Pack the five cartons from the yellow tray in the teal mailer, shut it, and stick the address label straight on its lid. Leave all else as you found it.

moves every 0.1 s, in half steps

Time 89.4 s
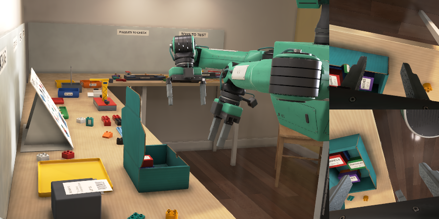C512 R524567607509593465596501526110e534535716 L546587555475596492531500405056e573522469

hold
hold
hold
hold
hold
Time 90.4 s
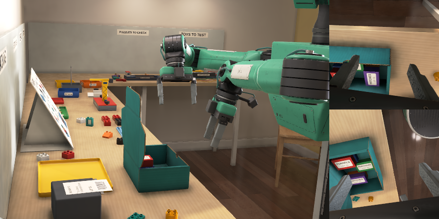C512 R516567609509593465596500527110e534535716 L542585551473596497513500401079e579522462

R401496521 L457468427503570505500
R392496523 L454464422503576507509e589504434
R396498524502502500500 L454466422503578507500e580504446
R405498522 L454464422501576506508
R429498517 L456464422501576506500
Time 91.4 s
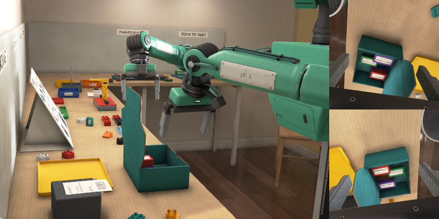C512 R483567617509593466597500526110e530535711 L518569512487593534407501462110e604527444

L492492482500520502500
hold
hold
hold
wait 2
R502498502 L502498502
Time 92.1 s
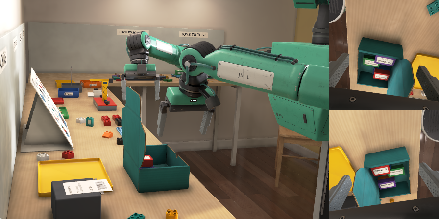C512 R483567617509594466597500526110e530535711 L517568511489593534405500467110e604527444

hold
hold
hold
R490502490492500498488 L478504505511500505481
R477508476483498494460 L453512510524502510460e484526507
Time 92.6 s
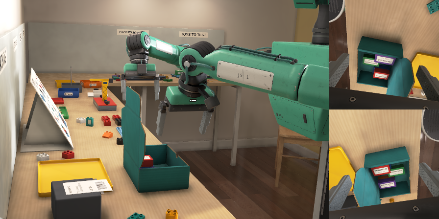C512 R482567616509593464597500526100e530536711 L516568512488592537405500467109e603528444

R458516460471498491500 L421522515538504515460e468546513
R444520446461498489464 L403528519546504516460e460566522
R442522440459498489500 L414536528540504515462e457568527
R450526440463498490479 L437544535528502511473e461558528
R471528446475498492500 L465538537515500507500e470536522
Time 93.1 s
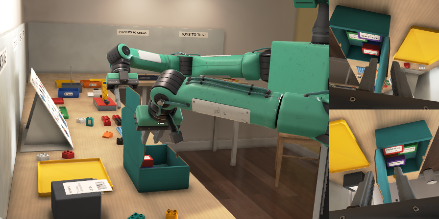C512 R470572605518579441596500528033e525545702 L496576517481575563404500471023e594542450

R492532455484498496494 L484532533505500503500
R506530464 L497518522
R510526474
R505512485
R503504495500500500478 L502498498500500500478
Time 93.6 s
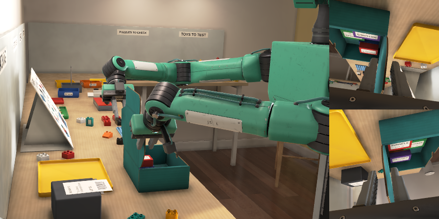C512 R468580595520572434596500529022e523550697 L493582523480572567404500471022e591545452

hold
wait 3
R502498500
hold
hold
R508498502500514500500 L505498503500488502500
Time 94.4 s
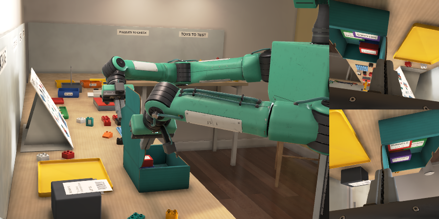C512 R468580595521572434596500530002e523550697 L493582523480572567404500471002e591545452

R514498503500526500500 L511498507500474502500
R522498503500542500500 L520498511500458502500
R526498502500552500500 L524498514500448500500
R531498501500560500500e527478551 L523498517500442500500e531462480
R530498496500560498500 L522498521500440500500
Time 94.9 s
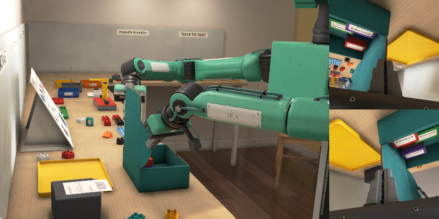C512 R473580595493572431600501491002e530548710 L497582525456572554422500437002e601540446

R528498494500560498500 L519498523500440498500
R527498490500560498500 L517498524500440498500
R527500488502560498500 L514500528500442500500
R526500483502560500500 L512500529500440500500
R523500481500560500500 L508500528502440500500
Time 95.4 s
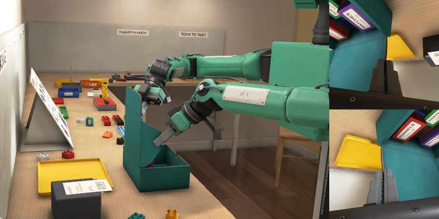C512 R480580593458572445580500440002e531545712 L501582531434572522467499406002e598535447

R521500478498560502500 L506500530502440502500
R521502478497560505500 L505502532501442506500
R523504479494558509500 L507506532500442510500
R524508483490550516500e470530432 L510510529498450518500e433526561
R525512487489542522500 L515516526497460524500e444532555
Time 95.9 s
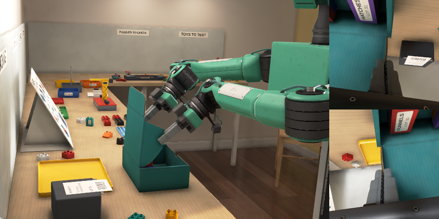C512 R485581588430566471539500408002e523551697 L503583538426565485519499402002e580541460

R526516494488530528500 L518520520495472530500e462538543
R525520497487518532500 L521524517493482533500e474544533
R524524501488510536500 L522528513490490537500e484544525
R522526503488504536500 L523528509490496537500e492540519
R520524504491500533500 L519528506491500533500
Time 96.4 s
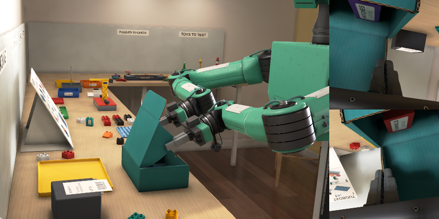C512 R491586588411539477524497403002e524562691 L508588542413538469534502406002e574551469

R516520504494500527500 L515524505490502526500
R510512502496500516500 L509514504495500515500
hold
R500500498502500500500 L502502500
hold
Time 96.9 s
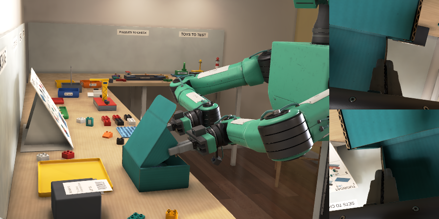C512 R494589588407526475524496403002e526567692 L510591543409525468534503406002e573555471

hold
L502502500500502498514
hold
hold
hold
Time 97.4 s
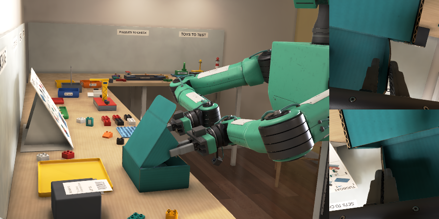C512 R494589588407527475525496403002e526567692 L510592543409526469533503406017e574555470

L506500499
L523508505502502492500
L543514510502506480507e508498490
L555510502503518468500e529478461
L556498486503532458518e557446431
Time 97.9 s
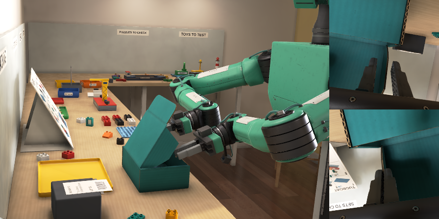C512 R493590588407527475525497403002e526567692 L517594544411538475528500404024e576554467

L540478460503550451500e602404394
L521454443502564447504
L498442452495566450500
L481442473485564456500
L463444490479564458500
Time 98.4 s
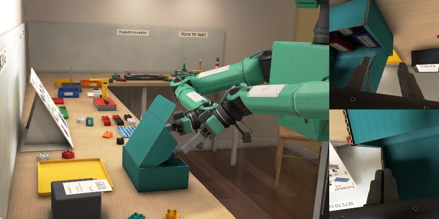C512 R494589588407527476525497403002e526567692 L521585533434574512475493404046e600526446

L456444494475564457500
L453442498471566457500
L453440498467570456500
L454440504467570456500
L452442520467570456500
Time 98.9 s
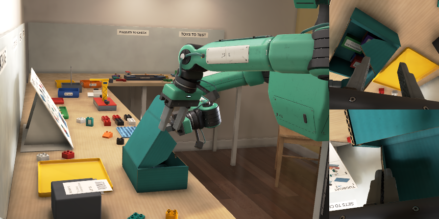C512 R493589588407527476524497403002e525567692 L509571532472595517426491433046e588507459

L454452551471560465500
L457470591478540479500e403478622
L463488617486522491500e417484621
L469498628489512495500e426494621
L489506604492508498500e448500593
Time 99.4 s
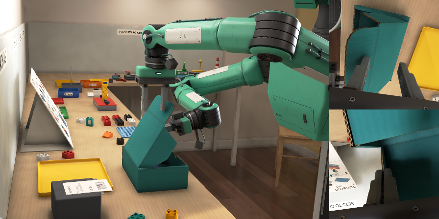C512 R493590588407527476524497403002e525567692 L497563555500600502405501469046e565501489

L524516567
L544530532500502502500
L540544513
L523554505
L506554501
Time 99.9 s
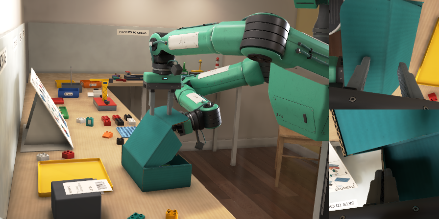C512 R494590588407525475525496403002e526568692 L503569565500600500404500471045e562503493

L498542498e494520499
L501528496
hold
hold
hold
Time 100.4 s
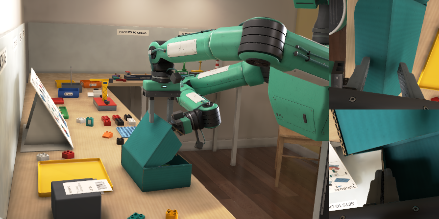C512 R493590588407526475525496403002e526567692 L503575566500600500404500471046e561505494

R500498500502500500514
hold
hold
R504498499502502500500
R512502503503500497500
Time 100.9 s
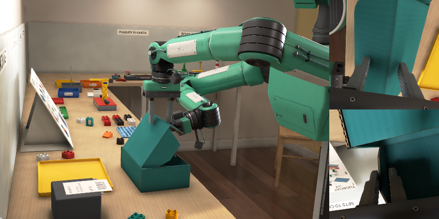C512 R493589588407526475525497403017e526567692 L503575566500600500404500471046e561505494

R533510509507496489500
R543514528511494478511
R539512554514494466500e516464557
R511502576518494457525e523432581
R470490589520496449500
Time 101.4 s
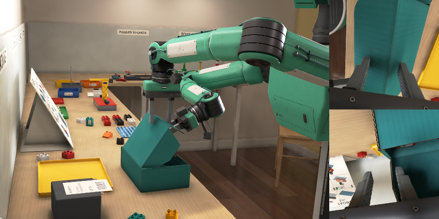C512 R500592599416549475529500404048e529560703 L503575566500600500404500471046e561505494

R431484577520500441523
R407486539521502435500e497452514
R402490500522500431516e463474453
R402494482522500431500
R402492478522500431513
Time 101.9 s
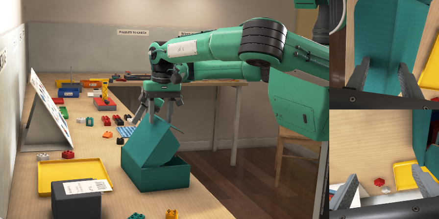C512 R477589608457590488529500404087e526548703 L503575566500600500404500471046e561505494

R419496469521500435500
R435502459518500440500
R449508452519500445500
R470516440517500451500
R493526423516500454500
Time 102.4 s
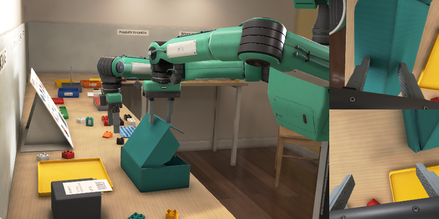C512 R461590599506600501529499404100e513544668 L503575566500600500404500471046e561505494

R510534410516500458500
R525542397514500466500
R541550392510502474500
R550552405507502485500 L505514497499500504500
R551544427504500493500e525516424 L509526498498500508500
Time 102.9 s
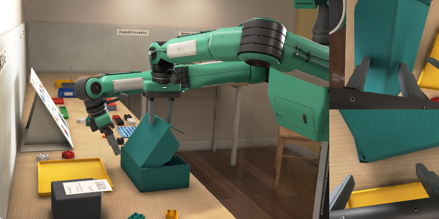C512 R467601571538592511529499404100e516548628 L503576565500600500404500471046e561505494

R545532465 L512536501495498513500
R534520495 L514536503494498517500
R521510507 L514538503494500519500
L514540501495500521500
L512540501495500521500e500498500
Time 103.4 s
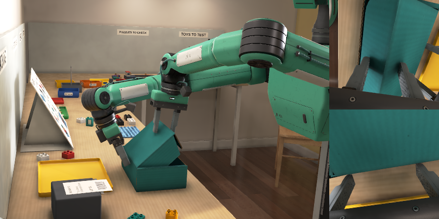C512 R473606566539591511529500404100e516551629 L506585567486599496405486471047e562506492

L512540501493500521500
L512536501494500519500
L514532501494500519500
L516530502494500519500
L518528502496500518505
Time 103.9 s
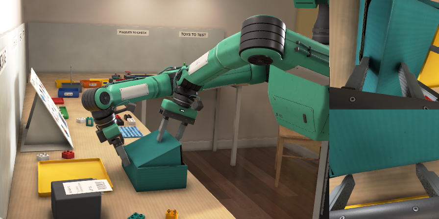C512 R473606566539591511529499404100e516551629 L509593567469594490409467473048e561504494

L520526504498500508500
L521524505501500494515
L523522505507500477500
L522518503512500464500
L518520502513500462500
